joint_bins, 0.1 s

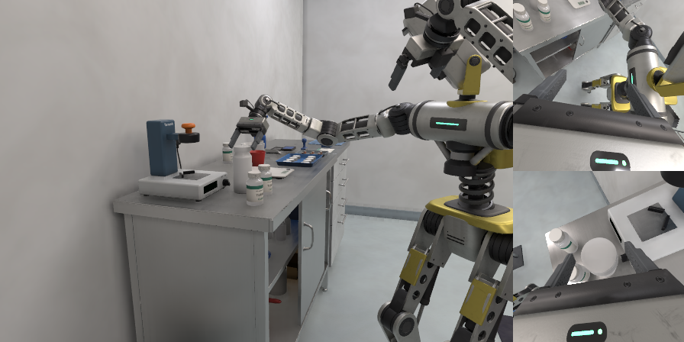R joints 56 61 -18 64 -92 84 -43, 557 -488 1075, 61 39 -69, 55 -84 1, 90. L joints 99 36 -47 99 -43 93 -7, 312 57 1289, -27 -70 -66, -96 15 23, 110. Torso joints 412. Camera 1023 721 1257, -39 -90 -21, -92 40 -2

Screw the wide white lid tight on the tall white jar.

113 131 138 129 140 122 118 210 128 128 128 128 128 128 128 255 128
